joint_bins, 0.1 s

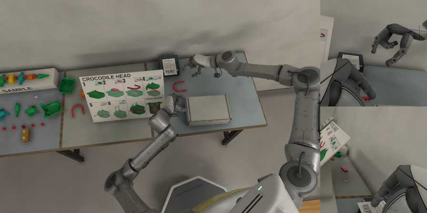R joints 77 61 -101 84 -3 12 110, 746 -169 176, 9 40 -91, 78 55 31, 27, tips 13 19 134, 16 79 136, 7 47 80, -10 44 71. L joints 36 26 -48 117 28 -57 83, 591 -76 158, -8 -73 -68, -99 13 -2, 29, tips 13 -19 134, 16 -81 136, 7 -47 80, -11 -44 71. Torso joints 718. Base. Camera 196 191 1209, 37 -12 -92, -36 -93 -2

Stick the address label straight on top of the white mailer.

127 127 131 127 119 129 114 44 128 129 128 128 129 128 128 128 128 128 128 128 128 130 129 127 135 132 125 43 128 127 128 128 131 128 128 128 128 128 128 128 128 128 128 128
